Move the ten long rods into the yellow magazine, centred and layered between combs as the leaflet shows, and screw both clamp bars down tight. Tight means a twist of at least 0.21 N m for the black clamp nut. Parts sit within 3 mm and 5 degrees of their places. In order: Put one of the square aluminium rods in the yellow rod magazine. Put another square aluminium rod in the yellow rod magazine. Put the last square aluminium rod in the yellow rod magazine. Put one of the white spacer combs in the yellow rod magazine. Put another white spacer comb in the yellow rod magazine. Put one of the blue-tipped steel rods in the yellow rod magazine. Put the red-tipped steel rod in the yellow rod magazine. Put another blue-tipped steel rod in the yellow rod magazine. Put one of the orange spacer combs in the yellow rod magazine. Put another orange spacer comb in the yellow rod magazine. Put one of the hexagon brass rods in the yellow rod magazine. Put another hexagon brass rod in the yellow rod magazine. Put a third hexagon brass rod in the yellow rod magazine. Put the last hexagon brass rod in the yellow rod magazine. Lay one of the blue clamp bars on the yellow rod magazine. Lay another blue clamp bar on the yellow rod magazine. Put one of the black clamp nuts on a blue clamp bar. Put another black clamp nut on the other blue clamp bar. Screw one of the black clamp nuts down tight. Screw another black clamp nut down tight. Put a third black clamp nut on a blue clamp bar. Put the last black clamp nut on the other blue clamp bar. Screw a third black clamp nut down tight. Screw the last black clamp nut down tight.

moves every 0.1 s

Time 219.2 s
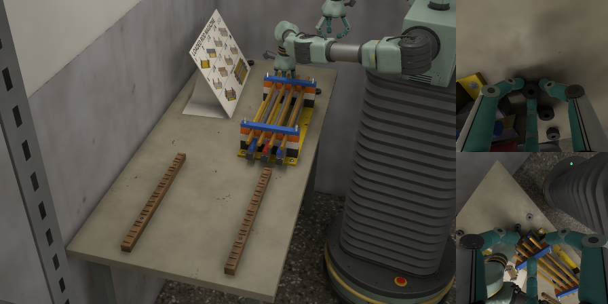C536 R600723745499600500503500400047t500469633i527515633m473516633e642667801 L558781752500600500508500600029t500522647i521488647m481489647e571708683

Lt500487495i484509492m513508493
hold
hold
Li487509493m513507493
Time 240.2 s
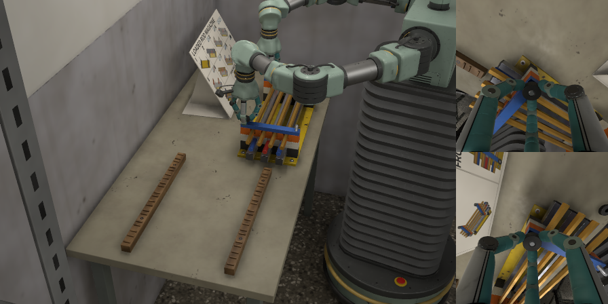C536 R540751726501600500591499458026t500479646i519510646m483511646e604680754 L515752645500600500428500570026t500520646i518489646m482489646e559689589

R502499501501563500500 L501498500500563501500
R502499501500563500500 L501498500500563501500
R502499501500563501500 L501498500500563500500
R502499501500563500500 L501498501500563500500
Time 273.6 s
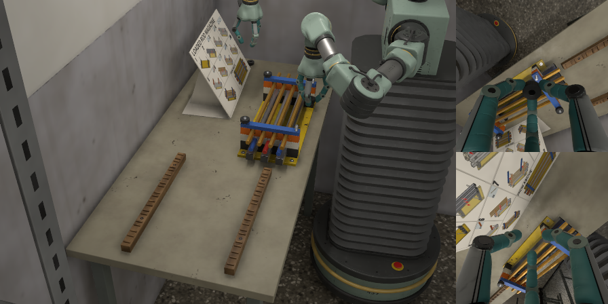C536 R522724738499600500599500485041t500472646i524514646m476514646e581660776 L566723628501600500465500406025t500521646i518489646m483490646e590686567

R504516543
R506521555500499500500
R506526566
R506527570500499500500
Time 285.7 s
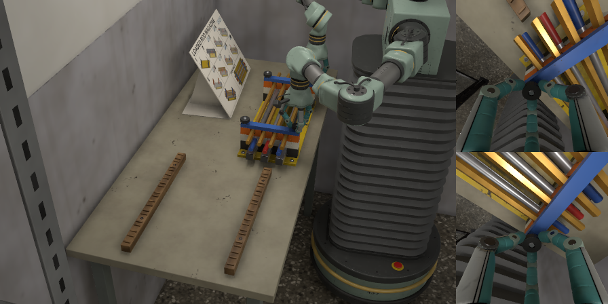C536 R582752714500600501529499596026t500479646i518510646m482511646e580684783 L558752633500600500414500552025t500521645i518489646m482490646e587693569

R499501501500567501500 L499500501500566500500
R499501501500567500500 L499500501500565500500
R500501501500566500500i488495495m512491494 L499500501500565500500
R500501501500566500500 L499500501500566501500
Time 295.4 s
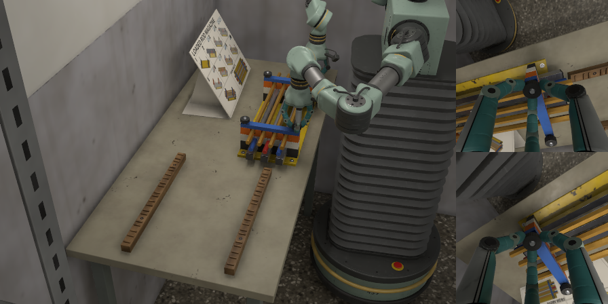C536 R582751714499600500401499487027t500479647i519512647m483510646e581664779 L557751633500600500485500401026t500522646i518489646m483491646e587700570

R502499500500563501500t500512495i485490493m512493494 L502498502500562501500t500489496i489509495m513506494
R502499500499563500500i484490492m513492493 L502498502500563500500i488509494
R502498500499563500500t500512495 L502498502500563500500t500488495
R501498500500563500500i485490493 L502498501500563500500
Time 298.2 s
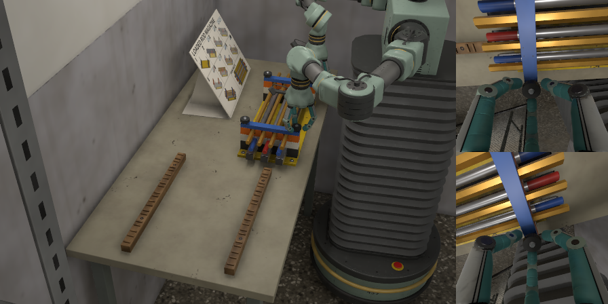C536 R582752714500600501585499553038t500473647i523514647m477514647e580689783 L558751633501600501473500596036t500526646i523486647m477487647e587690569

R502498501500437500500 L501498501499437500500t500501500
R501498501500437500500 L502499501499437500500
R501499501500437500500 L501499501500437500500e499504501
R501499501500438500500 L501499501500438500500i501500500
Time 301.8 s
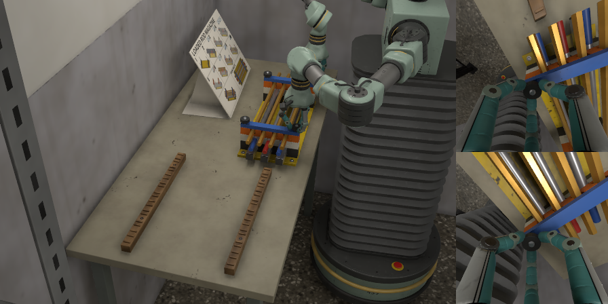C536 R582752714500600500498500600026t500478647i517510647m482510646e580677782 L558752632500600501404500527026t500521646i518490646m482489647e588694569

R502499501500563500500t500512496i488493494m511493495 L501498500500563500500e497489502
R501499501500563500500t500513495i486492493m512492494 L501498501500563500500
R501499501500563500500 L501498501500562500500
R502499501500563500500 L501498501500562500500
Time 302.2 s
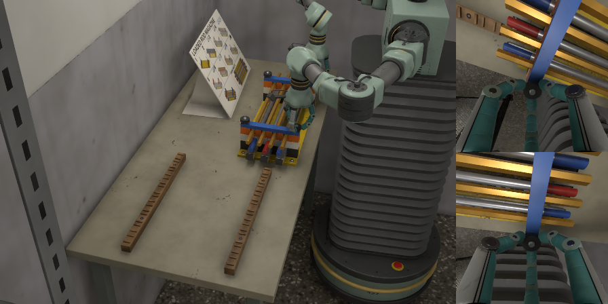C536 R582752714500600500570500571026t500479647i517511647m482510646e580685784 L558752632501600500452500588026t500522647i518490646m482489647e587690569

R502499501500562500500 L501498501500563500500
R502499501500562500500 L501498501500563500500i487506494m514509493
R502499501500563500500 L501498501500563501500
R502499501500563500500 L501498501500563501500
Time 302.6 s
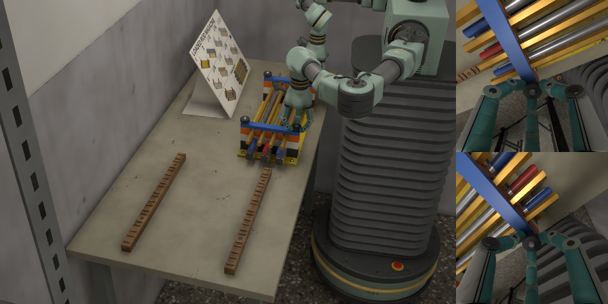C536 R582752714500600500600500499026t500479647i517511647m481510646e580693784 L557752632500600500529500596026t500522647i518490646m482489647e587688569

R502499501500563500500 L501498501500563500500t500490496i488506495m513508494
R501499501500562500500e503527499 L501498501500563500500t500489495i487507494m514509493
R501499501500555500500t500509496i490493495m510493495 L502498501500555500500t500491496i490505495m511507495
R502499501500518500500t500503499i497497499m503498499 L502498501500518501500t500497499i497502499m504502499
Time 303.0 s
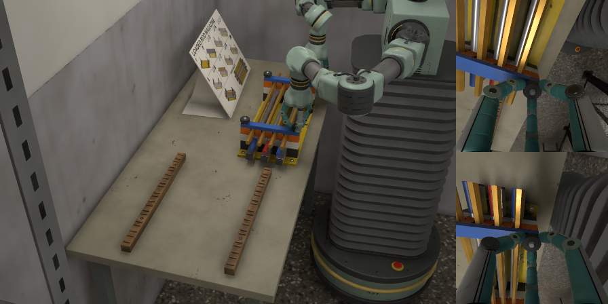C536 R582752714500600499574499432026t500479647i517511647m481510646e581702784 L557752633500600500586500551026t500522646i518490647m481489647e587686569

R502499501500476500500t500499500i501500500m499500500 L502498501500476500500t500501500i501500500m499500500
R502499501500447500500t500498500i502501500m498501500 L502498501500448500500t500502500i502499500m498499500
R501499501500439500500t500497500i503501500m498502500 L501499501500439500500t500504500i502498499m497499499
R501499500500437500500t500496500i504501500m498502500 L501499501499437500500t500504500i502498499m497499499
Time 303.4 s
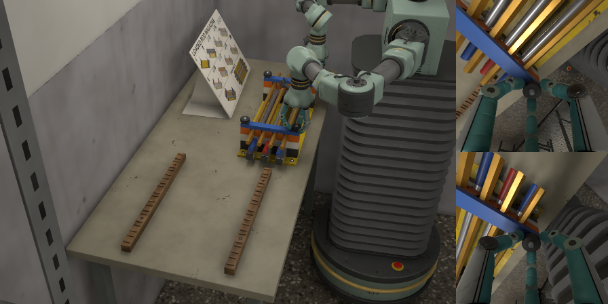C536 R582752714501600500599499487032t500475647i520513647m478511647e581697784 L558752633500600500541500591032t500525647i521489646m479487647e587688569

R501498500500437500500i504502500m497502500 L502499500500437500500i502498500e499504501
R501498500500437500500i503501500m499502500 L501498501500437500500i502498500m498499500
R501498501500438500500t500500499 L502498500500438500500
R501499501500438500500 L502498501500438500500
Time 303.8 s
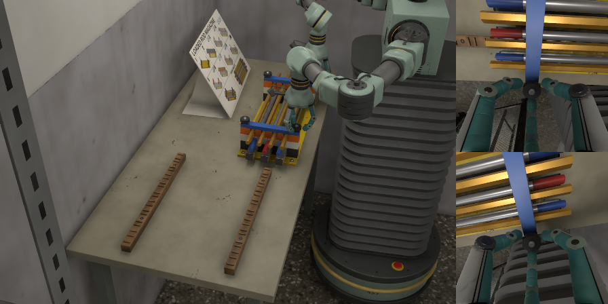C536 R582752714500600501578499562038t500473647i523514647m477514647e580688784 L558751633501600500463500593037t500527647i523487646m477486646e587689569

R501499501500437500500 L501499501500438500500
R501499501500437500500 L501499501500437500500
R501498501500437500500 L501499501500437500500
R501499501500438500500 L502498501500437500500
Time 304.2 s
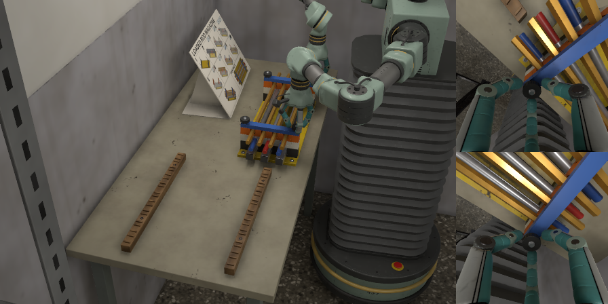C536 R582752714500600501509499600038t500473646i523514647m477514647e580679782 L558752633500600501408500538037t500527647i523487646m477486646e587692569

R502499501500437500500 L502498501500437500500
R502499501500437500500 L502498501500438500500
R501498501500437500500 L501499500500438499500
R501498501500438500500 L501499501500438499500
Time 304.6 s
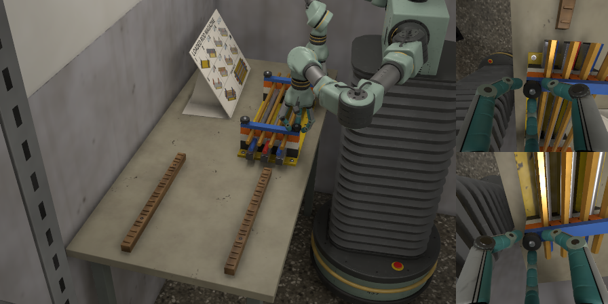C536 R582752714499600501435499576038t500473646i523514647m477514647e580672781 L558752632500600501408501461037t500527647i523486646m477486646e588695569

R501499500500438500500 L501499501500437500500
R501499500500438500500 L501499501499437500500e498506502
R501499501500437500500 L501498501499437500500
R501498501500437500500 L501498501500438500500
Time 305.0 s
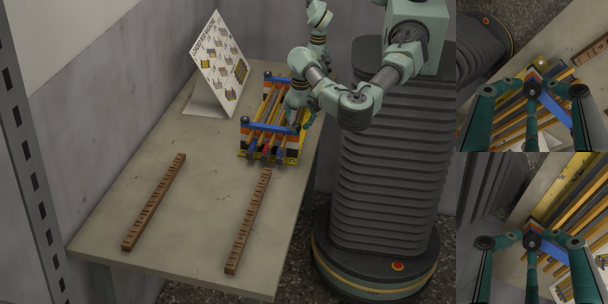C536 R582752714499600500400499507038t500473646i523514647m477514647e581666779 L558752633500600500464500407037t500527647i523486646m477486646e588698569

R502499501500437500500t500504500i495497499m504497500 L501498501500438500500t500496500i497502500m503502500
R502499501500437500500t500505500m505497500 L502499501500438500500t500495500m504503500
R501499501500441500500t500505500i495497500m505497500 L502499500500441500500t500495500i497502500
R501499501500460500500t500505500i498499500m505497500 L501499501500459500500t500495500i496502500m504502500
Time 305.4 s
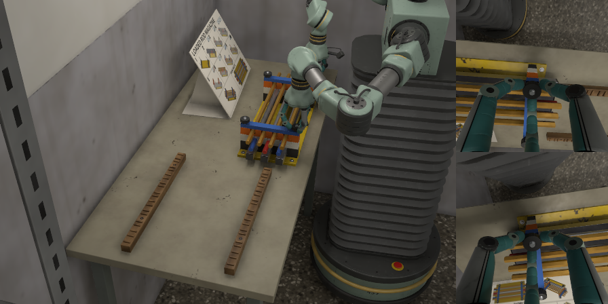C536 R582752714499600499424499435030t500478647i520512647m480511647e582660777 L558752632499600500538500408030t500522647i520488646m480488647e588702570

R501499501500481500500t500502499i497497498m504498498 L501499501t500500499i496502500m500500501
Rt500505498i492494496m509496496 L501498501500495500500t500497499i498501499m503502499
Rt500507496i490493494m511495494 Lt500493497i493504497m508506496
Rt500507497i490493495 Lt500491497i491505496m511507495
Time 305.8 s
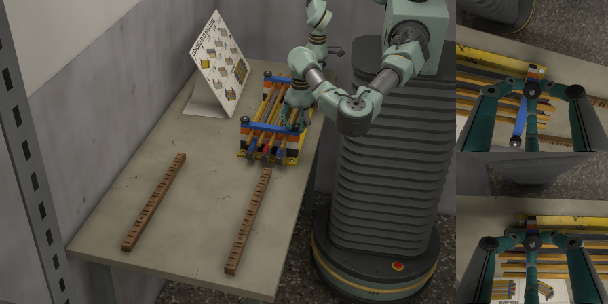C536 R582752714499600499430499429027t500479646i519511646m482510646e582660777 L558752633500600500547500412028t500521647i519489646m481489647e588703570

R502498501500504500500t500508496i488492494m512494494 L501499501500504500500t500490496i489506495m512507494
R502498500500523500500t500513495i483490491m518491491 L501498501500523500500t500487494i484508491m516510491
R502498500500545500500t500514494i481489490m519490490e497514505 L501498501500545500500t500487494i484509491m517510491
R502498500500560500500 L501498501500561501500t500487494
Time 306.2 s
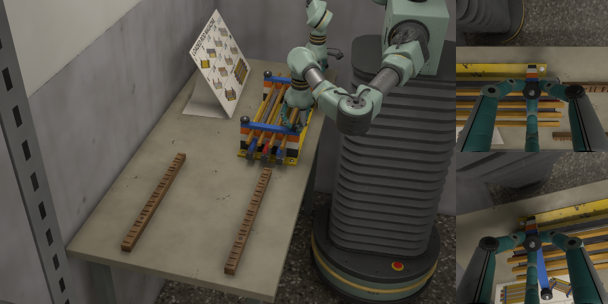C536 R582752714499600500414499449026t500480646i518511646m482510646e581661777 L558752633500600500523500403026t500521646i518490646m481489646e588701570

R501498500500565500500t500515493i479488488m521488488 L501498501500565501500
R501498500500566500500t500517492i477487486m524487486 L501498501500566501500t500485493i482509490m519511489
R501498500500564501500t500517491 L501498501500563500500t500483492i480510489m521512488
R501498500500553501500 L501498501500553500500t500481491i478512487m523513486
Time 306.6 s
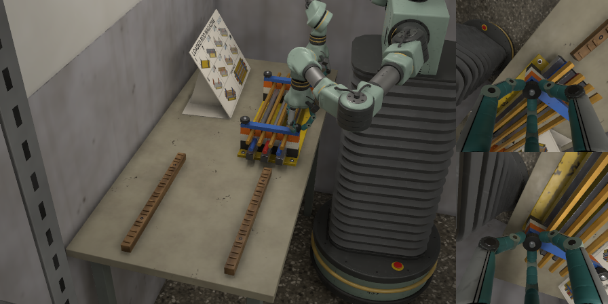C536 R582752714499600501407499537025t500480646i518511646m482510646e580668779 L558752632500600501437500422026t500521646i518490646m482489646e588698569

R501498500500541501500i477487486 L501498501500541500500
R501498500499533500500 L501498501500533500500t500487494i484508492m516510491
R501498500499530500500 L501498502500531500500
R501498500499530500500 L501498502500530500500
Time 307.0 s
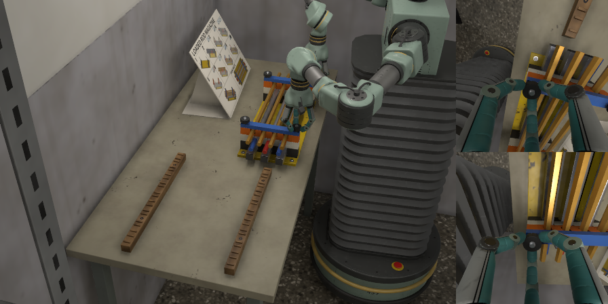C536 R582752714500600500431500573025t500480646i518511646m483510646e580672781 L558752633500600501410500457026t500521646i518489646m482490646e588696569

R501498500500530501500 L501498502500530500500
R500498500500530501500 L502498501500530500500t500485493i482510490m519510490
R500498500500530500500 L502498502500530500500t500483492i480512488m521511488
R500498500500530500500 L502498501500530500500t500481491i478514487m524511486
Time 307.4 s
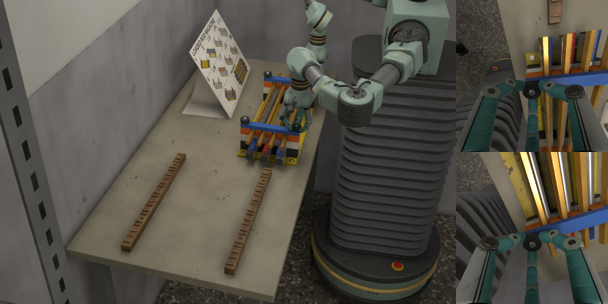C536 R582752714500600501464499593025t500480646i518510646m483511646e580675781 L558752633500600500400500493025t500520646i517488646m481492646e587695569

R500498500500530500500 L501498501500530500500
R500498500500530501500t500517492i476489486m523486486 L501498501500530500500i480516487m524509487
R500498501500530501500 L502498501500530500500t500482491i481517487m525508486
R500498501500530501500 L502498501500530500500
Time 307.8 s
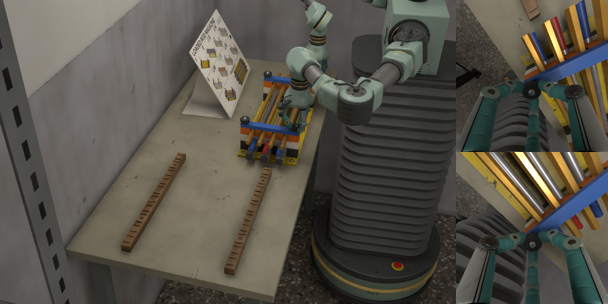C536 R582752714500600501501499600025t500480646i519509646m484512646e580678782 L558752633500600500405500531025t500520646i516486645m481493646e587694569

R500498501500529500500i474490486m521484486 L502498501500529500500i482519487m526506486
R500498501500523500500 L502498501500523500500
R500498501500517500500i473492486m520482486 L502498501500517500500i483520487m526505487
R501498501500512500500i474495486m520480485 L502498501500512500500
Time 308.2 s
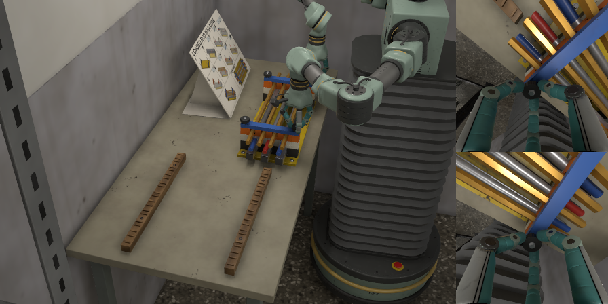C536 R582752714501600501528499596025t500480646i519506646m484515646e580680782 L558752633501600500417500555025t500520646i516486645m481493645e587693569

R501498501500511501500 L502498501500511500500i483521487m527504487
R501498501500510501500i473497487m519477486 L502498501500510500500i484522487m527503487
R502498500500510500500 L502498501500511500500
R502498500500511500500i473499487m518475485 L502498501500511500500
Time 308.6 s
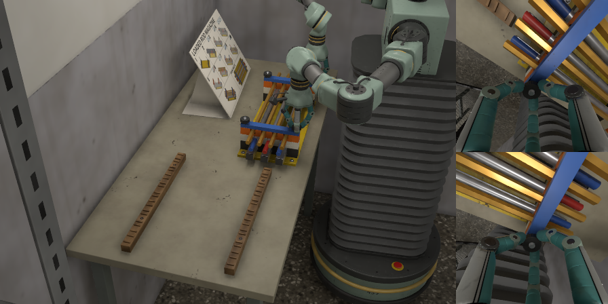C536 R582752714501600501540499592025t500480646i518508646m484515646e580682783 L558752633501600500424500565025t500520646i516487646m481492646e587692569

R501498500500511500500 L501498501500511500500i484523486m527503487
R501499501500498500500 L501498501500498500500
hold
Li484523486m527502486
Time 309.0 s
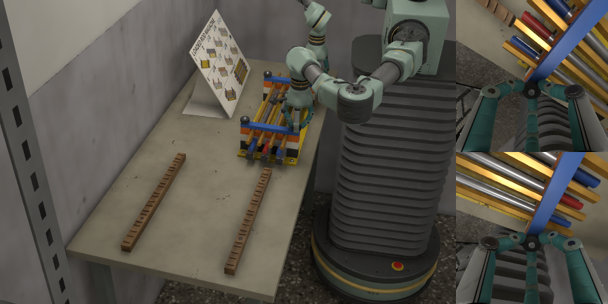C536 R582752714501600501539499592025t500480646i516512646m481510647e580682783 L558752633501600500424500565025t500520646i518488646m482491646e587692569

Ri476492487m521481485
hold
R502499501500502500500 Lm525505487
R502499501500508500500
R502499501500515501500i477491487m522482484
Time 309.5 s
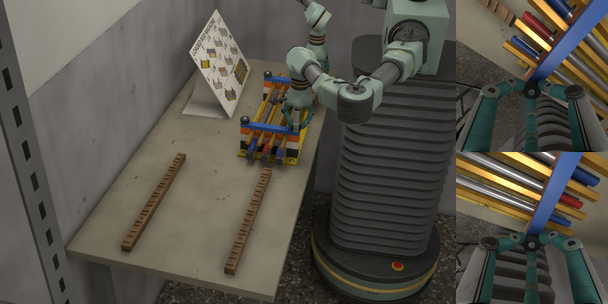C536 R582752714501600501544499590025t500480646i516512646m481510647e580682783 L558752633501600500424501564025t500520646i518490646m483489646e587692569

R502499501500519501500
R501499501500519500500
R501499501500497500500 L501499501500500500500
hold
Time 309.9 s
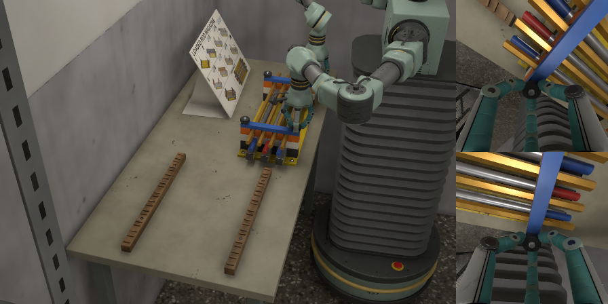C536 R582752714500600501552499585025t500479646i517511646m482511646e580683783 L558752633501600500423500564025t500520646i519490646m483489645e587692569

Ri475494487m520480485
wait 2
Rt500513494i482493491m517487490 Lt500486494i484513491m518507492
Rt500505498i494498497m506495497 Lt500495498i495506497m507502497
Rt500499500i501500500m499500500 Lt500501500i501500500m500499500
Rt500498500i502501500m498501500 Lt500502500i502500500m499499500
Rt500497500i502502500m497501500 Lt500503500i503499500m498498500
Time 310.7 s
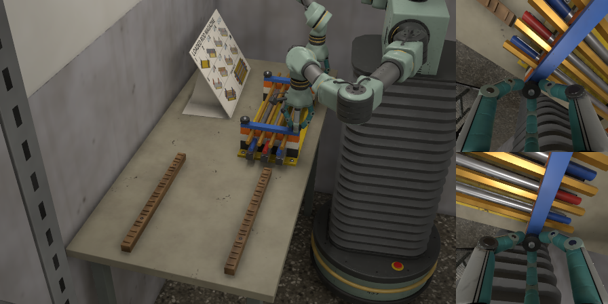C536 R582752714500600501549499587029t500477646i518512646m480511647e580682783 L558752633501600500423500564029t500522646i520488646m481489646e587692569

Rt500496500i503503500m497501500 Lt500504500i503499500m497498500
Li503499500
Ri503501500m498501500 Lt500503500i501500500
Rt500499500i503500500m498501500 Lt500502500i501499500m498499500
Rt500499500m499501500
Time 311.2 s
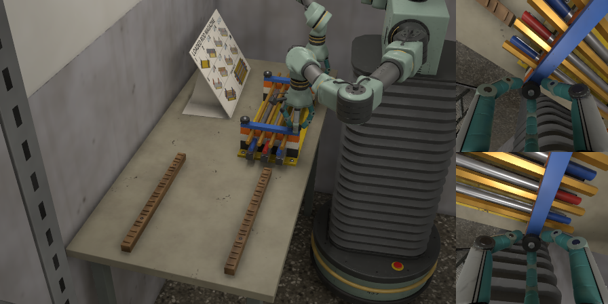C536 R582752714500600501549499587038t500473646i523514646m476513647e580683783 L558752633501600500424501565037t500527646i523487646m478486646e587692569

R502497500 L502496501t500501500m498500500
R501487500i501500501 L502487501
R500476503500501500500 L502476500
R491465512500504500500 L505461498500499501500
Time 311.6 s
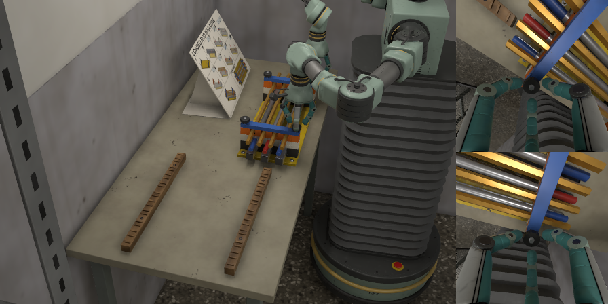C536 R581747715500600501550499587039t500473646i524514647m476513647e580680783 L558747633501600500423500564039t500528646i524486646m476486646e587691569

R481462525500507500500 L510451496500498500500
R468466538499511500500 L516448494499497500500
R459473548499514500500 L519453492499496500500
R454478553500516500500 L517463492499496501500
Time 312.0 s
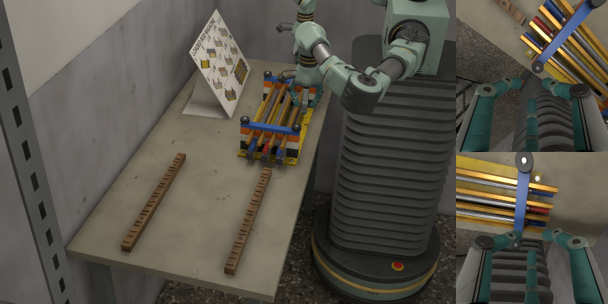C536 R569735729501600500562500578039t500473646i524514647m476513647e587671794 L563729630500600500421500561039t500528646i524486646m476486646e589684567

R453479554500516501500 L513473494500497500500
R454479553500516501500 L508483496500498500500
R455480552500516501500 L506489498
R458481548500515501500
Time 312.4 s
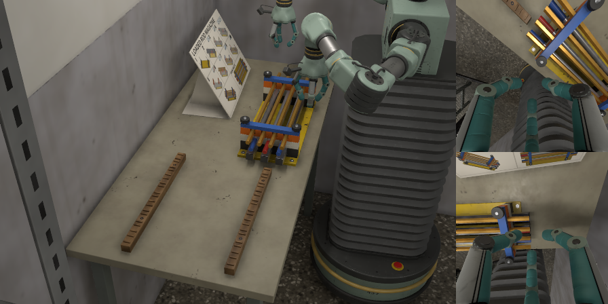C536 R552728748500600500577500564039t500473646i524514647m476513647e594667803 L566723628499600500419500559039t500528646i524486646m476486646e592681565

R463483543500513501500
R471486534500510501500
R480490526501508500500
R488493516501505500500
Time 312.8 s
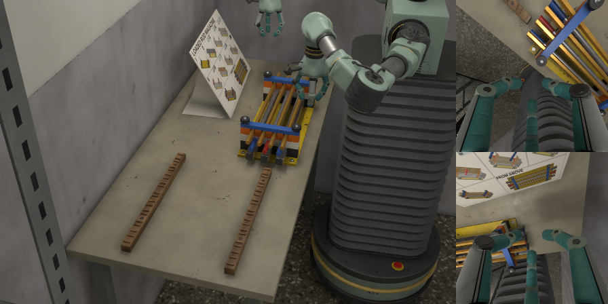C536 R541724760500600500584500554039t500473646i524514647m476513647e596665805 L566723628500600500420500559039t500528646i524486646m476486646e592681565

R493495509
R497497504500501501500
hold
hold
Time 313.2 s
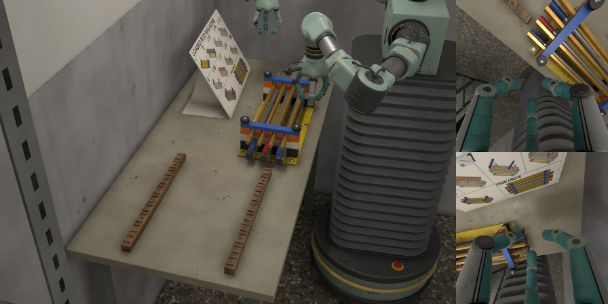C536 R539723761500600500585500552039t500473646i524514647m476513647e596664804 L566723628500600500420500559039t500528646i524486646m476486646e592681565

R502499501
hold
L501498500
hold
